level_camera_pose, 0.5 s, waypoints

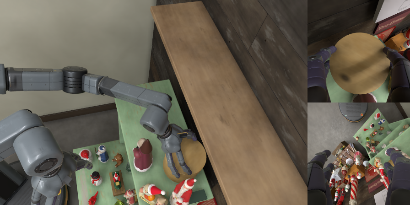R -197 802 213, 0 100 0, 50 0 87, 151, tips 22 -87 176, 22 87 176, -22 87 176, -22 -87 176. L 220 1020 416, 59 80 -14, -23 0 -97, 130, tips 22 77 179, 22 -72 178, -22 -88 173, -22 95 170. Camera 2235, 7 84 54, 100 -8 0
R451700303500600500550500587151t500500500i500500500m500500500r500500500 L555755354559580486477500403130t500500500i500500500m500500500r500500500

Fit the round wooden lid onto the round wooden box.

L555755354558581486477500403116t500496501i500509501m500506502r500492503
